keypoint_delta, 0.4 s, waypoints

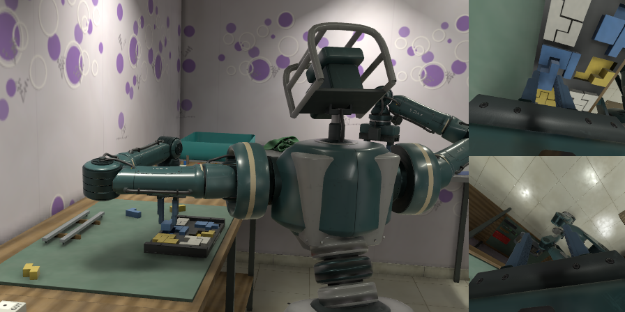R 450 278 1581, 0 100 -1, 77 0 -64, 57. L -175 433 1428, 0 100 0, 99 0 -14, 27. Base. Camera 499, 1 17 99, 100 -3 0

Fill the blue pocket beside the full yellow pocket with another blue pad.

R500500500 L499503501495500500504500499 B500500500
